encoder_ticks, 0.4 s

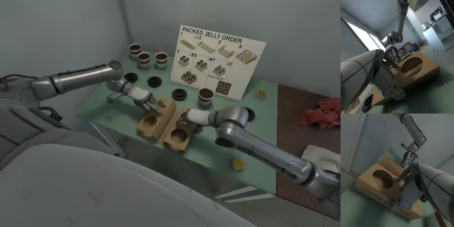R joints 42 29 -72 116 51 -44 -4, 430 118 56, 0 24 -97, -2 97 24, 49, tips 11 6 134, 16 95 135, 7 47 80, -11 44 71. L joints 9 67 -29 101 140 -62 -96, 427 295 58, 1 -57 -82, -2 82 -58, 51, tips 11 -4 134, 16 -95 135, 7 -47 80, -11 -44 71. Torso joints 782. Base. Head 28 57. Camera 115 34 667, 48 26 -84, 47 -88 0
2528,2374,1228,3366,2632,1544,1998,49,11,6,134,16,95,135,7,47,80,-11,44,71,2151,2814,1721,3195,3646,1343,955,51,11,-4,134,16,-95,135,7,-47,80,-11,-44,71,782,0,0,2048,2370,2697

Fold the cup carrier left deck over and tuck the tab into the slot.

2532,2367,1221,3358,2626,1530,2003,48,11,7,134,16,96,136,7,47,80,-11,44,71,2189,2852,1660,3295,3541,1446,1063,39,11,-10,134,16,-91,135,7,-47,80,-11,-44,71,781,0,0,2048,2369,2697
